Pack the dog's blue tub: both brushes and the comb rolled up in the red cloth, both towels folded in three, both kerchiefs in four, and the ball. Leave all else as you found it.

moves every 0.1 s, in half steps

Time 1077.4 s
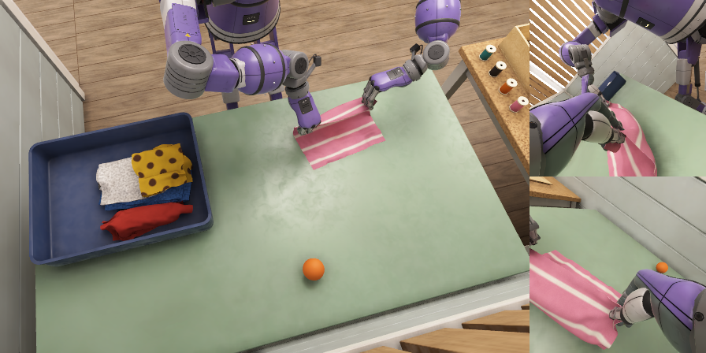C569 R537737385502599511542509410000t519547624i516556627m505541622r487547622e463656373 L587737406472593475594531513000t516452624i522444627m503454625r487453622e621671484

R512518475511502505500 L511518473513486508500
R511518473509502506500 L511516473512488507500
R512518475509502506500 L513518472511488505500
R512518475509502506500 L513520472511488505500
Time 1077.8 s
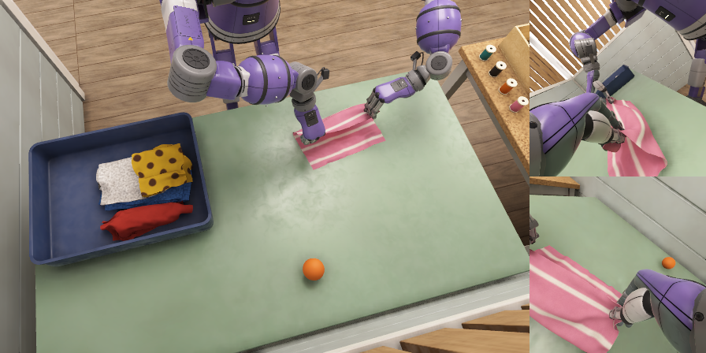C569 R540741379497598520540519410000t519547624i516556627m505540622r487547622e464659373 L590741400469593482590535527000t516452624i522444627m503454625r487453622e622677479

R512520475509500506500 L509520474509492506500
R510522476509500506500 L510520476508494504500e499520469
R510522476508500504500 L510522476508494504500
R509522477508500504500 L510522476507494503500
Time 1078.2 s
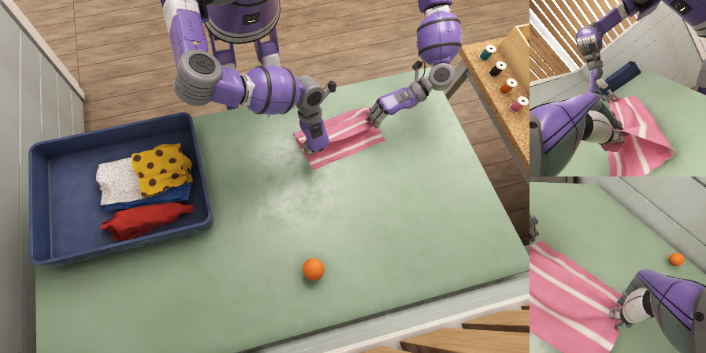C569 R543746374493596527539527412000t519547624i516556627m505540622r487547622e467663373 L592746395466593487587536534000t516452624i522444627m503454625r487453622e621682472

R509524477508500504500 L509524477505496504500
R510524479507500503500e517514503 L509522477504498502500
R509524482505500504500 L508522480504498502500
R504514488504500502500 L505516487
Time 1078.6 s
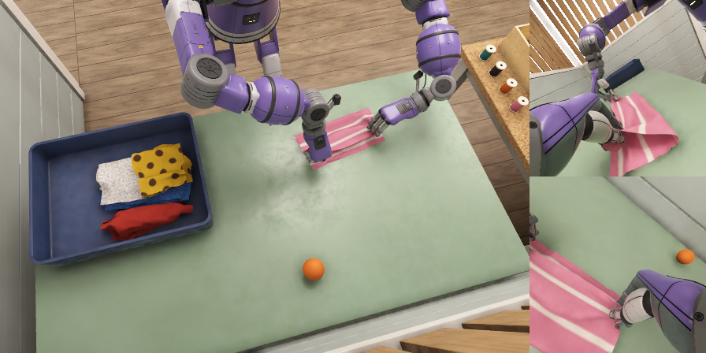C569 R544751370489594532538533414000t519548624i516557627m505540622r487547622e470667374 L594751390464593490585537537000t516452624i522444627m503454625r487453622e620687466

hold
R500500500
hold
hold
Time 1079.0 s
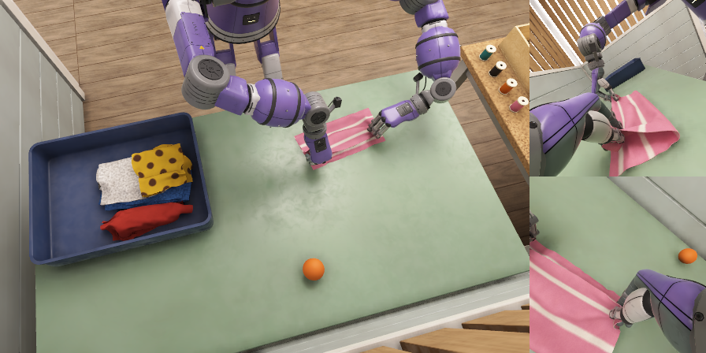C569 R545752369489594533538534414000t519548624i516557627m505540622r487547622e470668374 L594752389464593490585537538000t516452624i522444627m503454625r487453622e619688466

hold
R501504494 L502504496
R505508489 L506508491
R505512487 L507512488
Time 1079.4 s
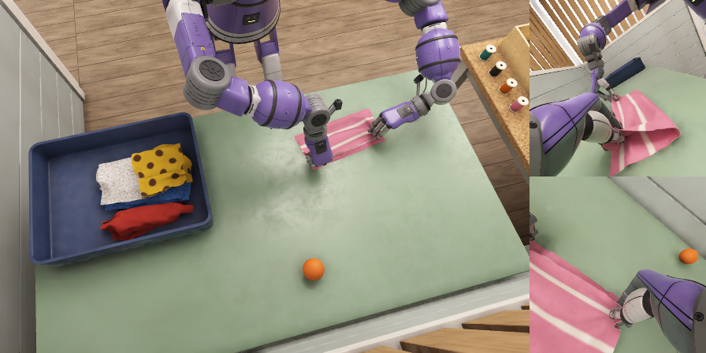C569 R545752368489594533537534414000t519548624i516557627m505540622r487547622e471669374 L595752388464593490585537538000t516452624i522444627m503454625r487453622e619689464

R505510489 L505512489
R503506493 L503506493
R501502497
L500500500
hold
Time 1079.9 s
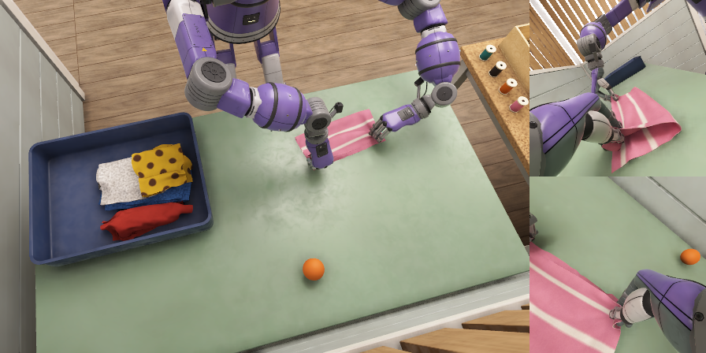C569 R546754366489594533538534414000t519548624i516557627m505540622r487547622e472670374 L596754387464593490585537538000t516452624i522444627m503454625r487453622e618690463

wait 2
Lt502475489
Rt498516492i504483493m500503500r500503500 Lt501481492i498515494m501503497r500498500
Rt497500498i504494497m499513503r500508500 Lt500499498i498505497m501493499r500491500
Rt495485500i503505498m499519504r500519502 Lt499515500i499493499m500488499r500485500
R502500499t494482501i501508499m499519503r500513500 Lt499520500i499492498m501486500r500489500
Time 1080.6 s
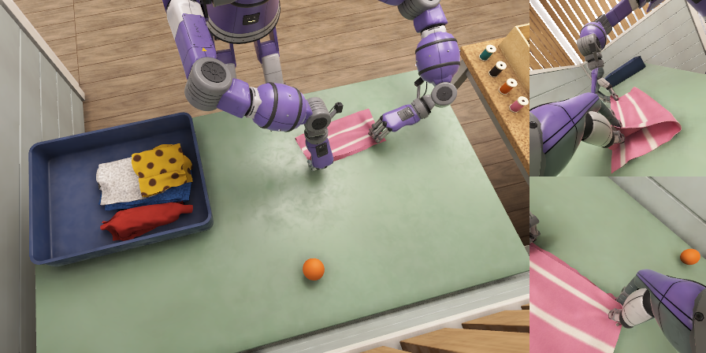C569 R546754366489594533538534414000t520545623i520558626m504548624r487552622e472670374 L595754387464593490585537538000t516452624i522442627m504450624r487447622e618690463

Rt495482501i501509500m500513501r500509499 Lt498520500i499492499m501484501r501490500
Rt499492500i501505500m500506500 Lt499509500i500496500m500492501
Rt500498500i500501500 Lt500502500i500499500
L500498500i500501500m500501500r500499500
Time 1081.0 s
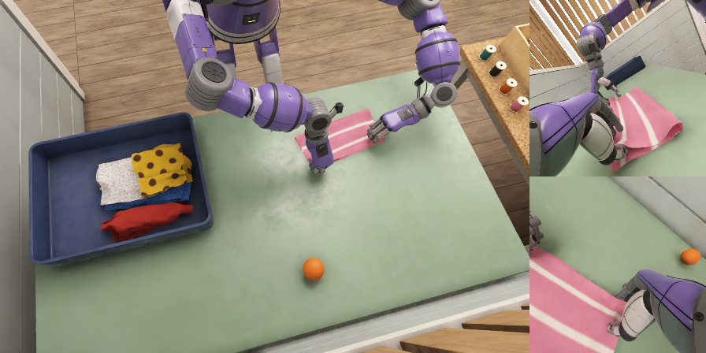C569 R546754366489594533538534414022t515528624i521565625m504564625r487565621e472670374 L596754387464593490585537538023t515472624i521434625m504434625r488435622e618690463

Rt500501500 Lm500501500
R500498500
L503500501
L503498501
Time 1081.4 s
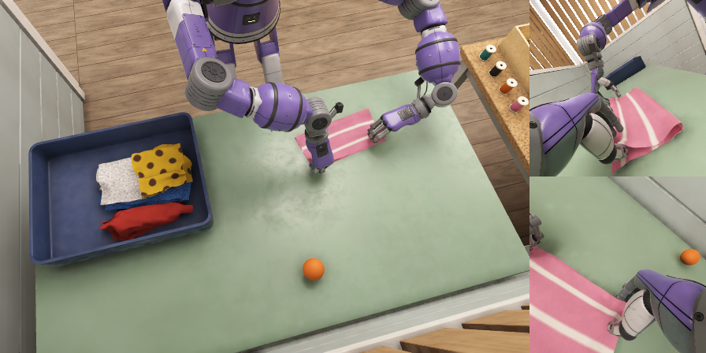C569 R546754366489594533538534414021t515529624i521565625m504564625r487565621e472670374 L596754387464593490585537538022t515472624i521435625m504435625r488435622e619690463

hold
R501498497
hold
L501498502
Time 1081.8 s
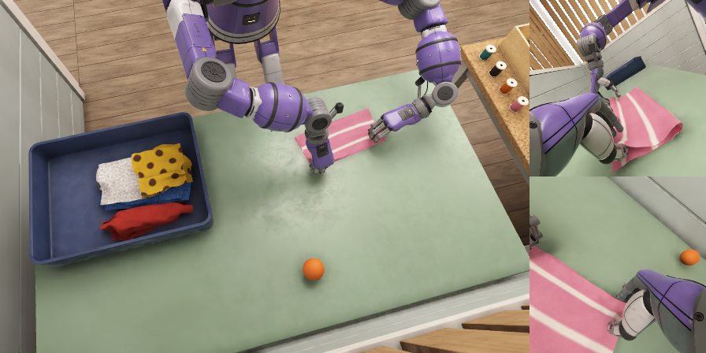C569 R546753366489594533538534414021t515529624i521565625m504564625r487565621e472670374 L596753387464593490585537538021t515472624i521435625m504435625r488435622e619690463

hold
R500498500
hold
R500500500
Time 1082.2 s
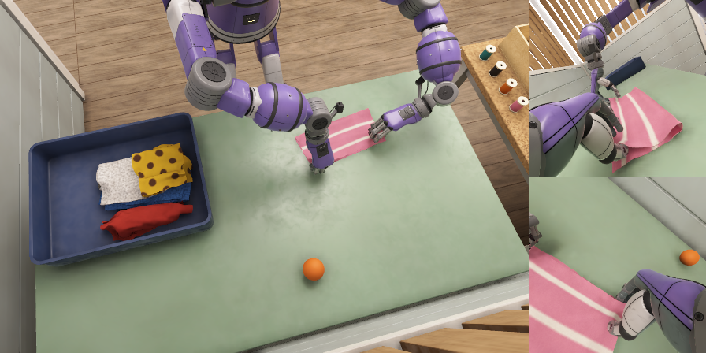C569 R546753366489594533538534414021t515529624i521565625m504564625r487565621e472670374 L596753387464593490585537538021t515472624i521435625m504435625r488435622e619690463

hold
R503500493 L507498503
R508496483 L516496506
R510492479 L522494507
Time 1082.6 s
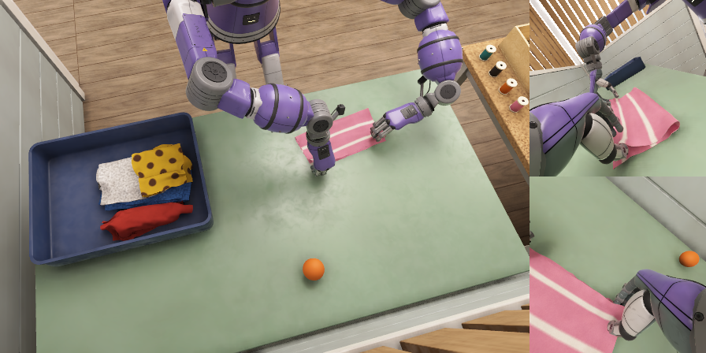C569 R547753363489594533538534414021t515529624i521565625m504564625r487565621e472670375 L598753388464593490585537538021t515472624i521435625m504435625r488435622e619690463

R510490479 L523490509
R508484480497498499500 L521484510
R505478479496496498500 L520478508502500499500
R503470483491494494500 L517470508501500494500
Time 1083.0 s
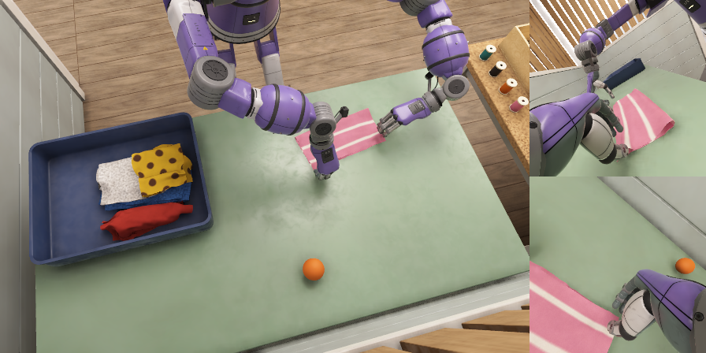C569 R548749359490595531540532414021t515529624i521565625m504564625r487565621e473669375 L603749390465593490585536538021t515472624i521435625m504435625r488435622e619688464

R501464487486490490500e479470495 L516464506500500490500
R499458488483486490500e472464495 L513458505502500489500
R497458492482484488500e469468494 L509458506504500488500
R499470496487488492500 L505470504502500492500
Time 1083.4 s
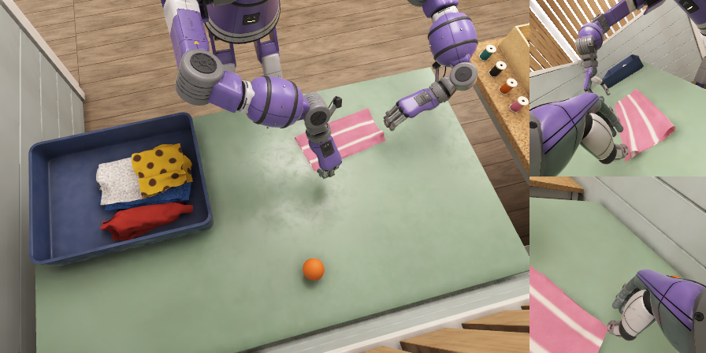C569 R549740356495598517551517416021t515529624i521565625m504564625r487565621e468663374 L606740391473596491588528538021t515472624i521435625m504435625r488435622e621682468

hold
L502498499500500500500
hold
hold
hold
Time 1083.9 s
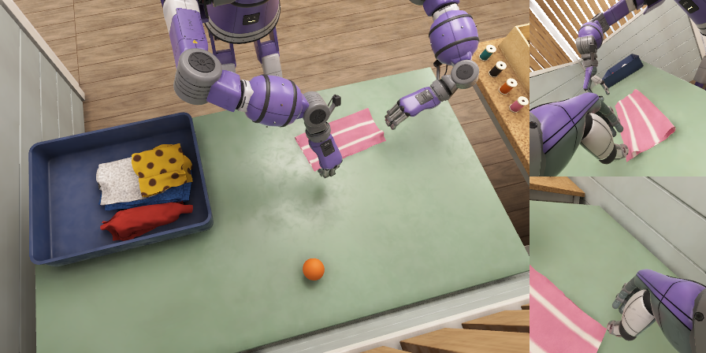C569 R549739356496598517551517416021t515529624i521565625m504564625r487565621e467662373 L606739391474596491588528539021t515472624i521435625m504435625r488435622e621681469

R496494515497486495500t500496500i500504500m500504500r500505500 L488498493501500497500t500504500i500495500m500496500r500495500
R492488532493472490500t500490500i500509500m500510500r500510500 L478494488501500494500t500510500i500490500m500490500r500490500
R491486540492468488500t500489500i500510500m500511500r500511500 L474492486501500494500t500510500i500490500m500490500r500490500
R492488539493468490500t500493500 L474494486501500494500
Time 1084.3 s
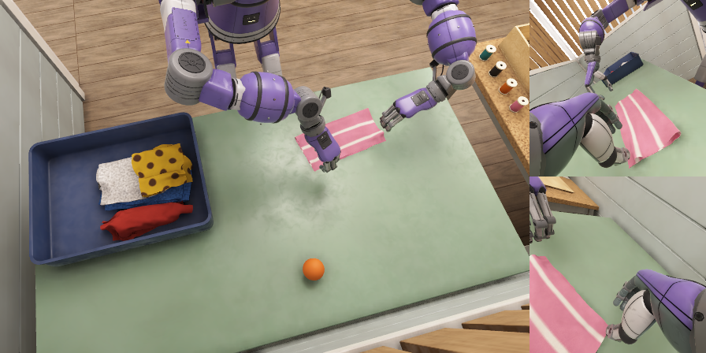C569 R547738362499599512565510425038t515520624i521573626m504573626r487574622e461661373 L602738389477597492589525539038t515480624i521426625m504426625r488426622e621681468

R494492538494468492500e472492497 L474496486501500494500
R496494537494468492500e474494498 L473496485501500494500m500499500
R497496536494466492500e477496498 L473498485501500494500
R497498536496466493500 L471498486502500492500
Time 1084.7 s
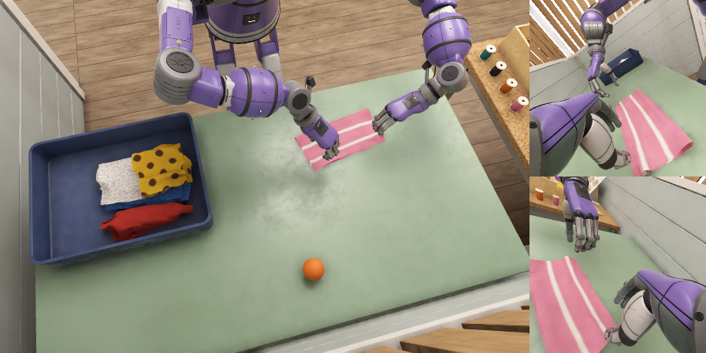C569 R547736370503600507582502443043t515518624i521576626m504576626r487577621e455659372 L597738386481598493590520539043t515482624i521424625m504424625r488424622e621681467

R499498534497466495500 L472498487502500492500
R499500534497466495500 L471498486501500494500e500496486
R502498535497466495500 L469500487501500494500
R504500534496466498500 L469500487503500493500
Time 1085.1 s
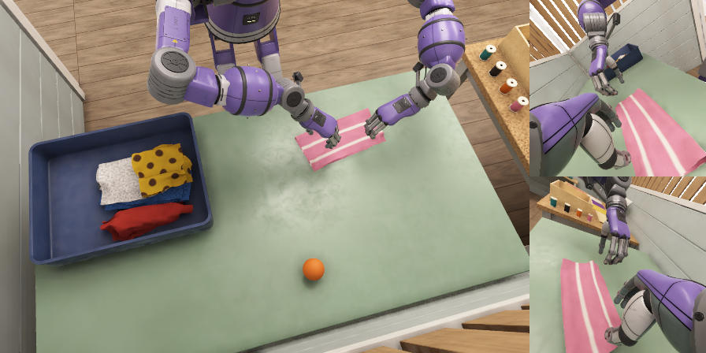C569 R547736377505600505594497466043t515518624i521576626m504576626r487577621e453659372 L590737383486599494591515539043t515482624i521424625m504424625r488424622e621681464

R507504532497466499500 L468502488503500493500
R514506532497466499500 L469504487501500494500
R520510533497466499500 L468508488501500494500
R521514531496466501500e531504503 L468510488503500493500
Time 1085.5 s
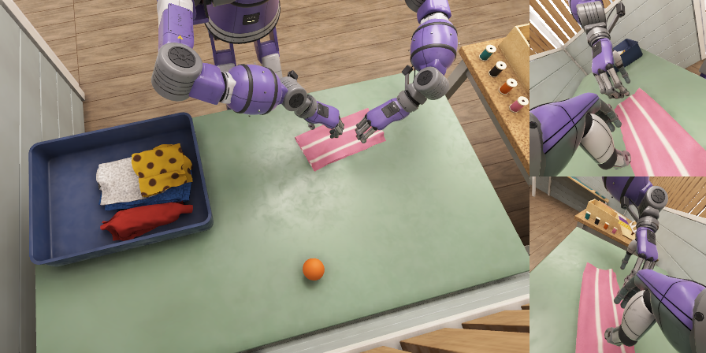C569 R550737384504600503600496492043t515518624i521576626m504576626r487577621e458656373 L584739381491600496591510539043t515482624i521424625m504424625r488424622e620682461

R526516531496466501500e529526500 L468514488503500493500
R530520530497466499500e532534500 L468516488503500493500
R532522534497466502500e538534503 L469518490504502495500
R535520530495466503500e541534506 L471516489501502494500
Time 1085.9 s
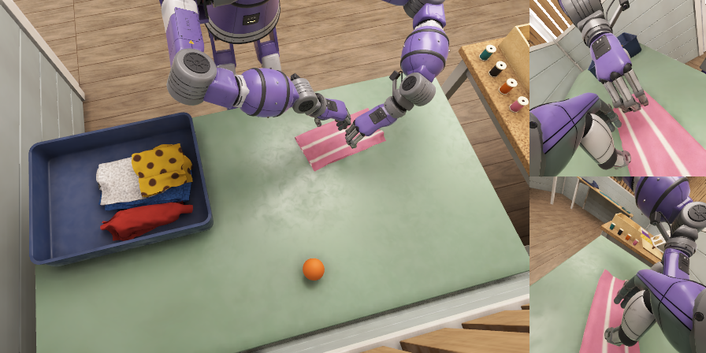C569 R556741391503600501598497517043t515518624i521576626m504576626r487577621e465662373 L577742378496600498592504539043t515482624i521424625m504424625r488424622e619684456

R537526530498466504500e544544509 L469522490503500493500
R537524526498468504500e544544511 L469520490503500493500
R520514515497480502500 L481510493
R507506507
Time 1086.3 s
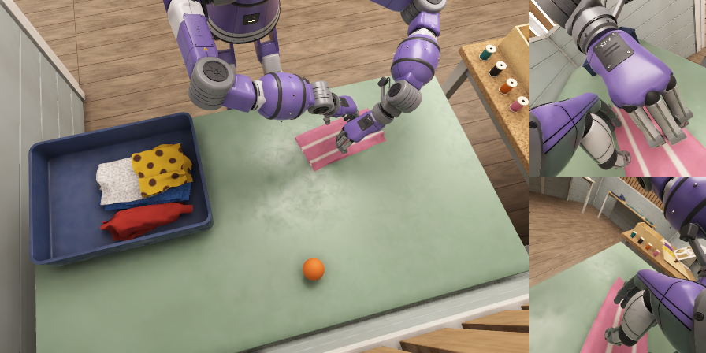C569 R563746396500600500592500538043t515518624i521576626m504576626r487577621e473670375 L571746376500600500592500539043t515482624i521424625m504424625r488424622e617686451

hold
hold
hold
R499514498 L500516500
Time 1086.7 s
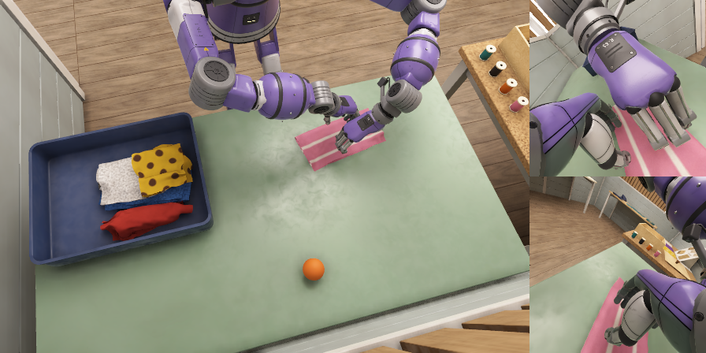C569 R563746396500600500592500538043t515518624i521576626m504576626r487577621e474670375 L571745376500600500592500539043t515482624i521424625m504424625r488424622e617686451

R499530498 L500532500
R500536500 L500536500
R500534500 L500534500
R502526499 L501528502
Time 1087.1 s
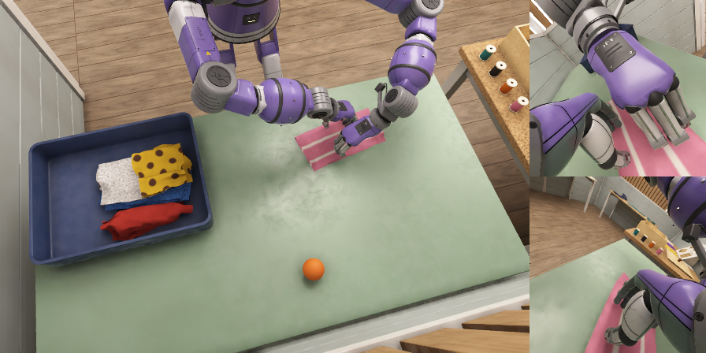C569 R563753396500600500592500538043t515518624i521576626m504576626r487577621e474675376 L571753376500600500592500539043t515482624i521424625m504424625r488424622e616689451

R500518500 L500520500
R500516500 L500516500
R500516500 L500514500
R500510500 L500508500
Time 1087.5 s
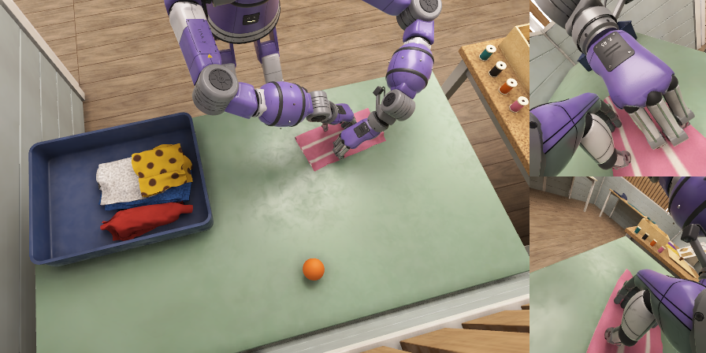C569 R563756396500600500592500538043t515518624i521576625m504576625r487577621e475678376 L571756376500600500592500539043t515482624i521424625m504424625r488424622e616690451

hold
hold
Rt500506500i500495500m500495500r500495500 Lt500495500i500504500m500504500r500505500
hold
Ri500495500m500495500r500495500 Lt500495500i500504500m500504500r500505500
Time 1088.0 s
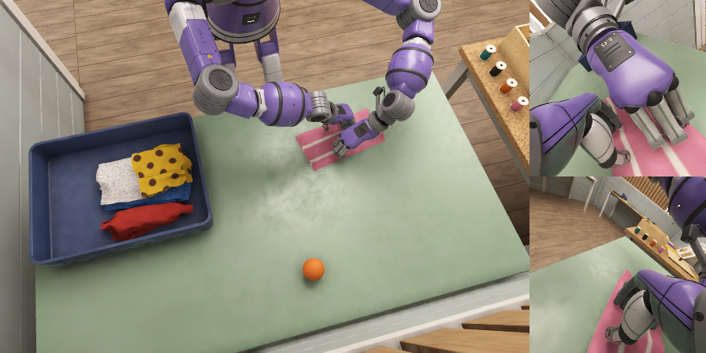C569 R563756396500600500592500538037t515521624i521572625m504572625r487573622e475678376 L571756376500600500592500539038t515479624i521427625m504427625r488427622e616690451

Rt500504500i500495500m500495500r500495500 Lt500496500i500504500m500504500r500505500
Rt500504500i500495500m500495500r500495500 Lt500496500i500504500m500504500r500505500
Rt500504500i500495500m500495500r500495500 Lt500496500i500504500m500504500r500505500
Rt500504500i500495500m500495500r500495500 Lt500496500i500504500m500504500r500505500
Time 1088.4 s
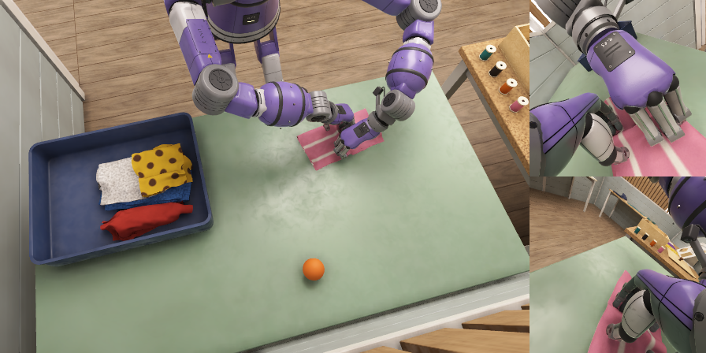C569 R563756396500600500592500538028t515524624i521567625m504567625r487567621e475678376 L571756376500600500592500539029t515476624i521431625m504432625r488433622e616690451

Rt500505500i500495500m500495500r500495500 Lt500496500i500504500m500504500r500505500
Rt500505500i500495500m500495500r500495500 Lt500496500i500504500m500504500r500505500
Rt500505500i500495500m500495500r500495500 Lt500495500i500504500m500504500r500505500
Rt501505500i500494500m500495500r500495500 Lt500495500i500504500m500504500r500505500
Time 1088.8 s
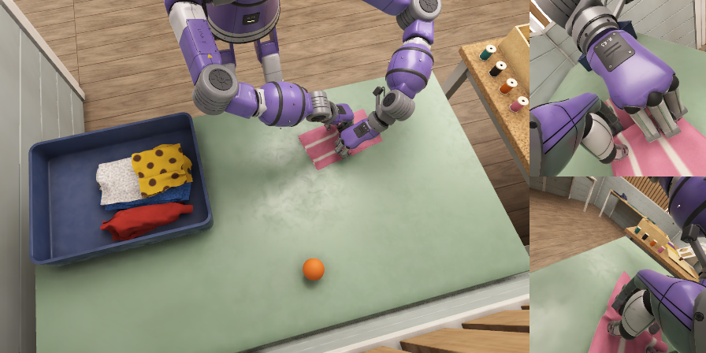C569 R563756396500600499592500538017t514529625i521561626m504561625r487561622e475678376 L571756376500600500592500539020t515471624i521436625m504436625r488440622e616690451

Rt501505500i500494500m500495500r500495500 Lt500495500i500504500m500504500r500505500
Rt500506500i500494500m500495500r500495500 Lt500495500i500505500m500504500r500505500
Rt500506500i500494500m500495500r500495500 Lt500495500i500505500m500504500r500505500
Rt500506500i500494500m500494500r501495500 Lt500495500i500505500m500504500r500505500
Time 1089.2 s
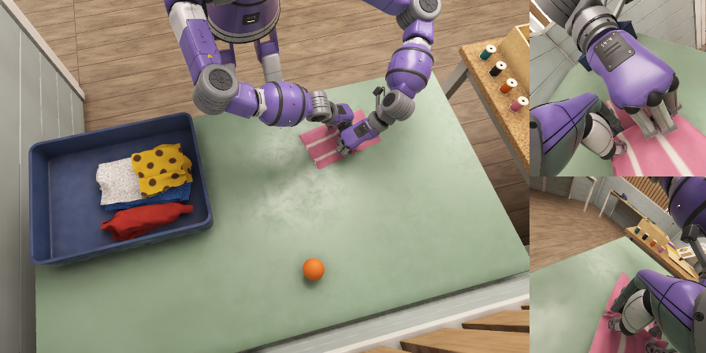C569 R563756396500600499592500538006t515534625i521555626m504555626r487555622e475678376 L571756376500600500592500539010t515466625i521441625m504441625r488446622e616690451

Rt500507500i500493499m500494500r501494500 Lt500494500i500505500m500504500r500505500
Rt500503499i500493498m500494499r500495500 Lt500494500i500505500m500505500r500506500
Rt501510497i500494498m500497499r500496500 Lt500494500i500505500m500505500
Rt502522492i499488495m501494496 Lt500492499i500506499m500505500
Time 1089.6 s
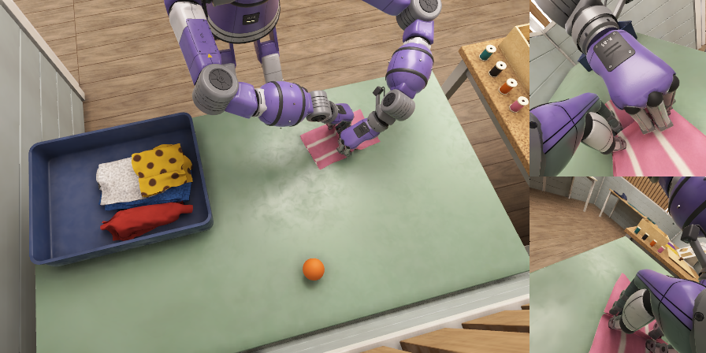C569 R563756396500600499592500538001t515534625i521550625m504550626r487548622e475678376 L571756376500600500592500539001t515462625i521445626m504446626r488452622e616690451

Rt503532487i498484492m501491495 Lt500496499i500507499m500506500
Rt504534485i498482491 Li500503499m500507499
Lt501488496i499507498m500503498
Ri497481491 Lt502476492i498512495m501505496
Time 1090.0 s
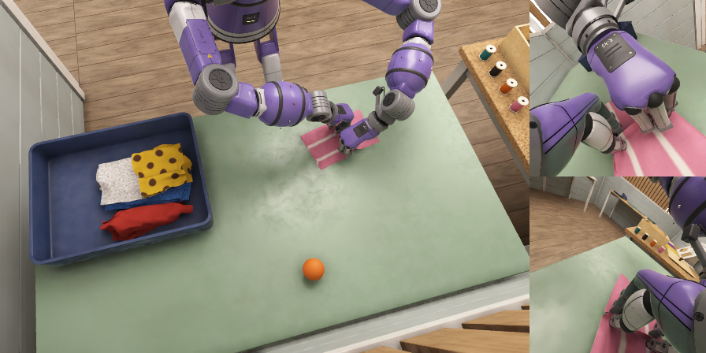C569 R563756396500600499592500538000t514536625i521551626m503550626r488548622e475678376 L571756376500600499592500539000t515463626i521447626m503449626r488453622e616690451

Lt503467486i498518492m501508495
Lt504465484i498519491m501510495
hold
hold
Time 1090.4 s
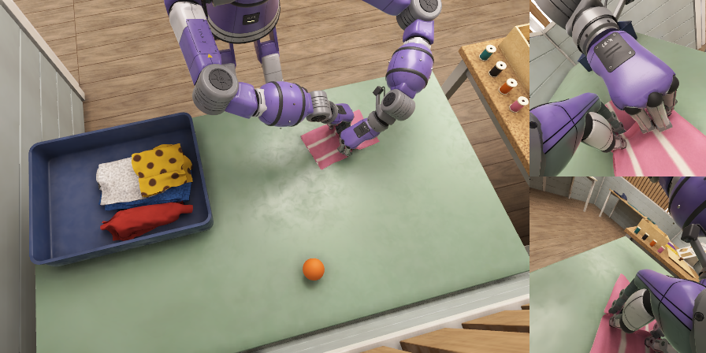C569 R563756396500600499592500538000t515537625i523550626m503550626r488548622e475678376 L571756376500600499592500539000t516461626i524447626m504447626r488453622e616690451

Li495518492
hold
hold
Lt504467485i498520491
hold
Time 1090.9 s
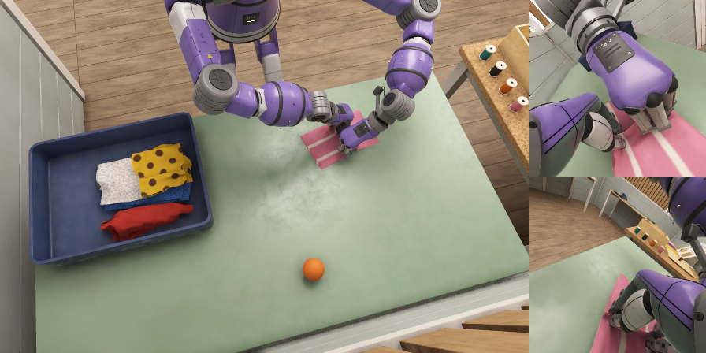C569 R563756396500600499592500538000t515537625i523550626m503550626r488548622e475678376 L571756376500600500592500539000t514461625i520446626m503447626r488453622e616690451

hold
hold
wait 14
R498490501e499488498 L502492499
R498476501e498478497 L502476499
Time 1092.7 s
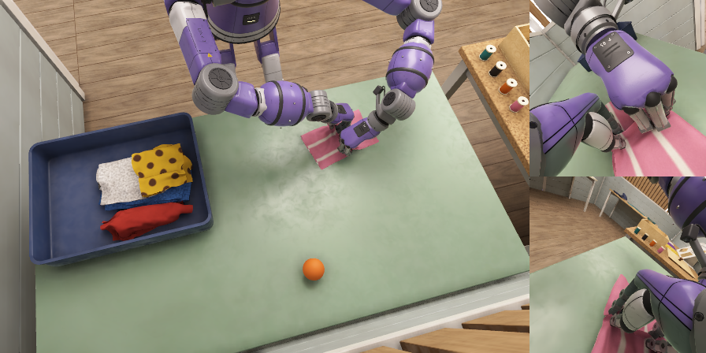C569 R563754396500600499592500538000t513538624i523550625m503550626r488548622e475677376 L571755376500600500592500539000t514460625i519446626m503447626r488453622e616690451

R499466503t505531486e497474495 L502464499e506478501
R499462503e495476496 L502460499
R499460503e495476496 L502460499
R500464500e493476497 L502462499
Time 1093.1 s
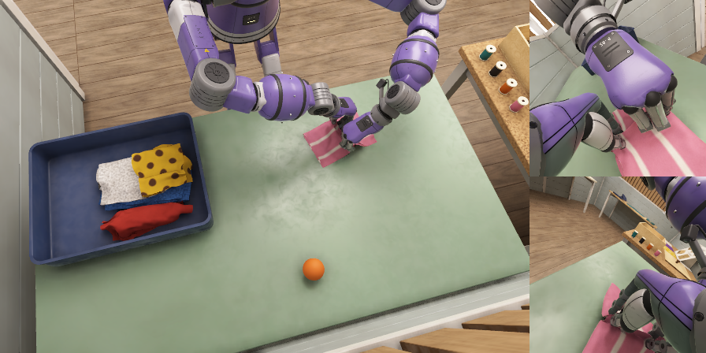C569 R563747396500600499592500538000t513539624i523550626m503550626r488548622e474671375 L571747377500600500592500539000t514460625i519446626m503447626r488453622e617686451

R498464501e493478497 L501460497
R498464501e494478499 L501462497
R499480503e497488499 L502478499
R501492502e500494500
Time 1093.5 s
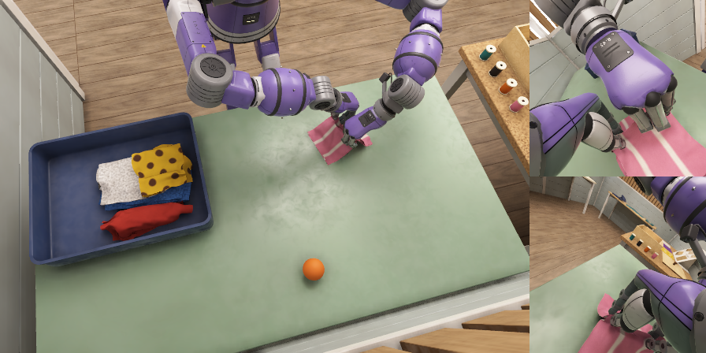C569 R563741396500600499592500538000t513539624i523550626m503550626r488548622e473667375 L571741377500600500592500539000t514460625i519446626m503447626r488453622e618684452

Re500502500
hold
hold
hold
hold
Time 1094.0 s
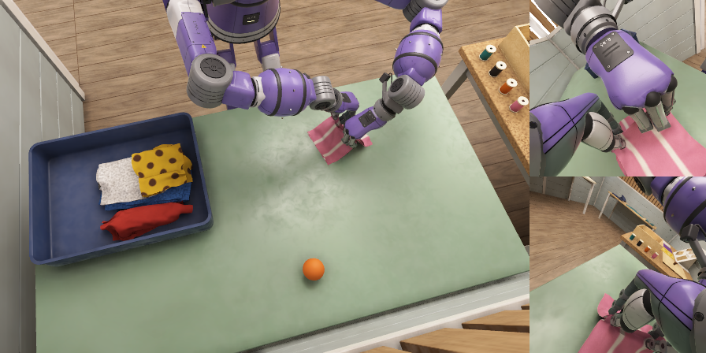C569 R563741396500600499592500538000t513539624i523550626m503550626r488548622e473667375 L571741377500600500592500539000t514460625i519446626m503447626r488453622e618684452

R498480501502500499500 L502478499
R498460501502500496500 L502458499499500503500
R498452501e489470498 L500448500
R499452503502502496500 L498450501499502503500
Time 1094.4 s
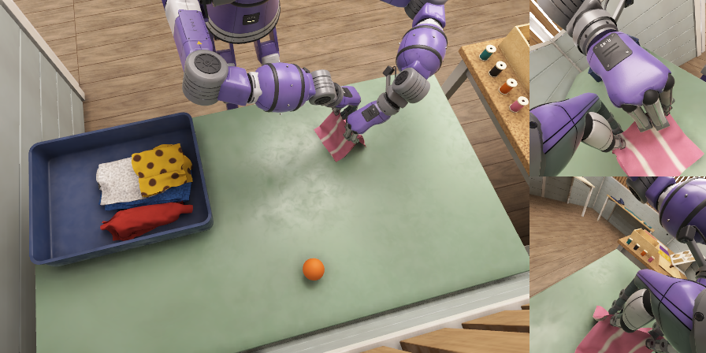C569 R563732396502600500592498538000t513539624i523550626m503550626r488548622e471664374 L571733377499600500592501538000t514460625i519446626m503447626r488453622e618682452

R499454503502502496500 L498452501
R497452502502504496500 L496450501497504502500
R488452503502506496500 L488450501498506504500
R479450502502508496500 L478448500498508504500
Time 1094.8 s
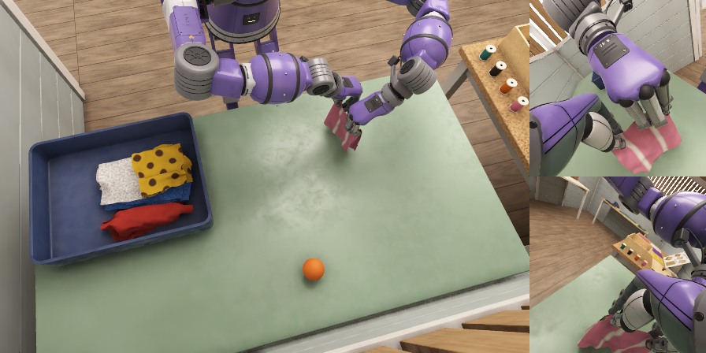C569 R561722397506600501594494535000t513539624i523550626m503550626r488548622e467658374 L569722377496600499594504535000t514460625i519446626m503447626r488453622e619679452

R467458501502510496500e460460498 L463454499499510503500
R457464500502510496500e450458500 L450462498499510503500
R448470499501510497500 L443468495499510503500
R446474498501510497500 L439472493499510503500
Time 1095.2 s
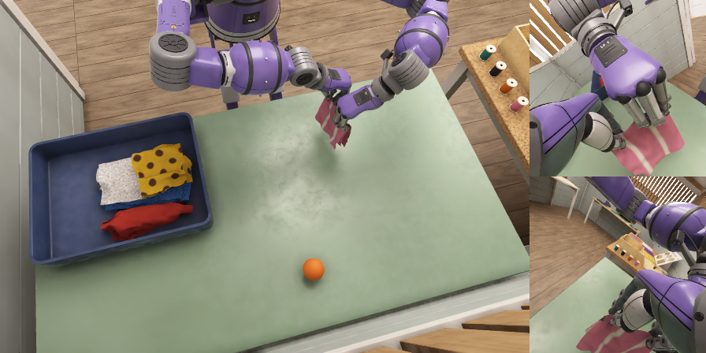C569 R552714397509600501596491527000t513539624i523550626m503550626r488548622e456649374 L558714376494600498596506528000t514460625i519446626m503447626r488453622e617677447

R443480495502510499500 L438478491499510503500
R442482493503508498500 L437482489498508501500
R444488492e434494506 L438486487e483492456
R442490489502502499500e433496509 L437488485500502500500
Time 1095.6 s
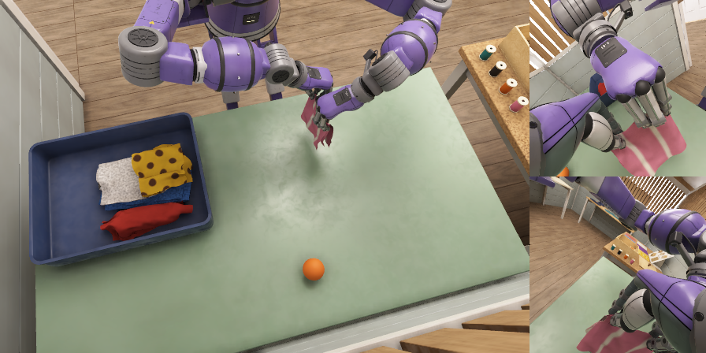C569 R539711395511599502597489523000t513539624i523550626m503550626r488548622e442647375 L544711374493600499597507523000t514460625i519446626m503447626r488453622e614677438

R439490488502500499500 L437490485
R438492487501500497500 L438490484
R437496485 L437492482
R437496485 L437494482
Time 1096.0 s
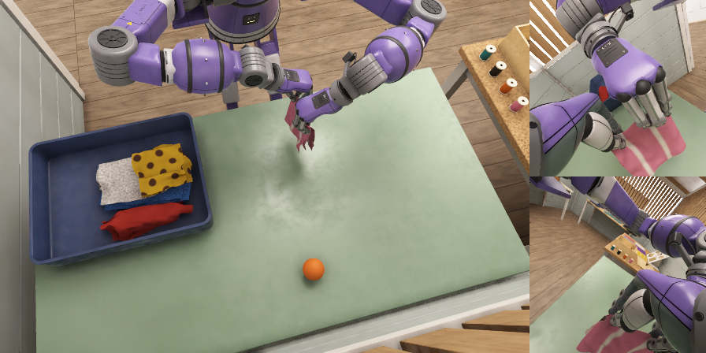C569 R526709392513599502597487523000t513539624i523550626m503550626r488548622e426649378 L530709371493600499597507523000t514460625i519446626m503447626r488453622e608677428

R437496485502500499500e429514524 L437496485
R437496485 L439496485
R437498485 L438498484
R441500487 L444500485
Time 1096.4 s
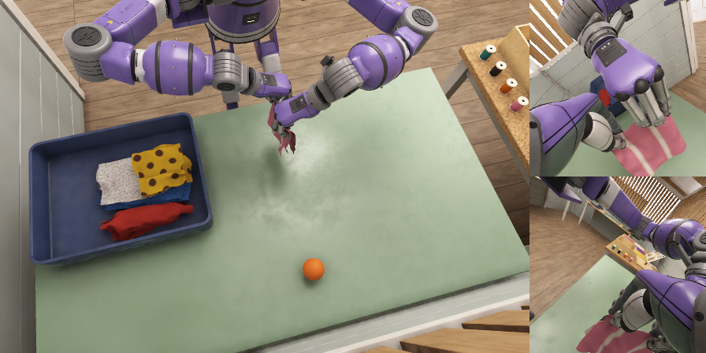C569 R512708389513599503596486522000t513539624i523550626m503550626r488548622e411653384 L516708368493600499597507523000t514460625i519446626m503447626r488453622e600677418

R464500493 L466498492
R489500498
R500500500500500500500 L502500499
hold
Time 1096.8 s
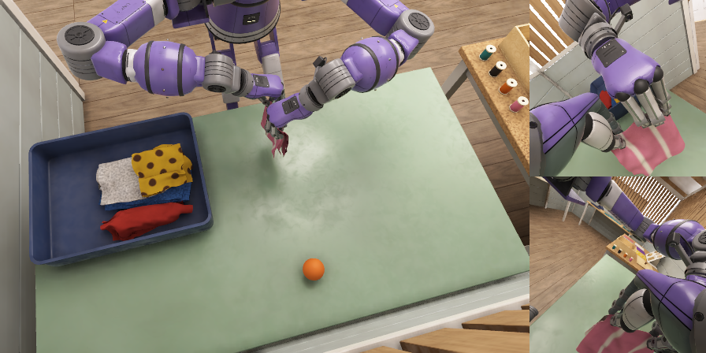C569 R509708388514599503596486523000t513539624i523550626m503550626r488548622e406655386 L514708367493600499597507523000t514460625i519446626m503447626r488453622e597677416

hold
hold
hold
R503500501
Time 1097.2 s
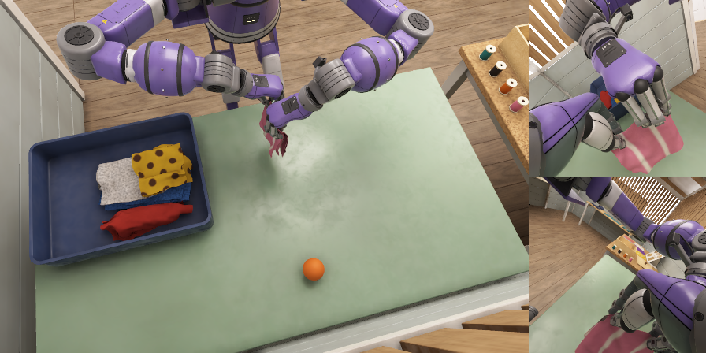C569 R508708388514599503596486523000t513539624i523550626m503550626r488548622e406655386 L513708367493600499597507523000t514460625i519446626m503447626r488453622e597677416

hold
hold
hold
hold
